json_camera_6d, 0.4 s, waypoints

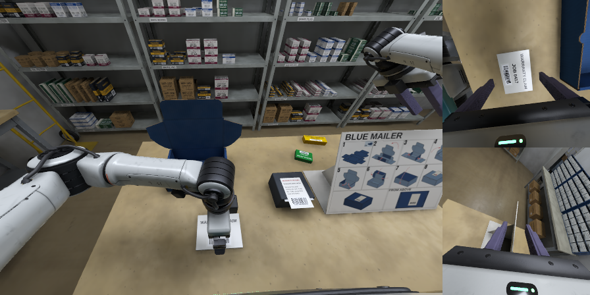R 630 -112 447, 76 62 20, 4 27 -96, 50. L -7 235 452, 0 70 72, -5 -72 70, 127. Base. Camera 558, 0 -70 -72
{"right": {"position": [0.630, -0.112, 0.447], "rotation": [0.652, -0.736, -0.184, 0.035, 0.272, -0.962], "gripper": 0.050}, "left": {"position": [-0.007, 0.235, 0.452], "rotation": [-0.999, 0.035, -0.033, -0.048, -0.716, 0.697], "gripper": 0.127}, "base": [0.000, 0.000, 0.000]}

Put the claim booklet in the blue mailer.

{"right": {"position": [0.629, -0.113, 0.447], "rotation": [0.652, -0.736, -0.184, 0.035, 0.272, -0.962], "gripper": 0.050}, "left": {"position": [-0.009, 0.274, 0.492], "rotation": [-0.999, 0.035, -0.033, -0.048, -0.715, 0.698], "gripper": 0.127}, "base": [0.000, 0.000, 0.000]}
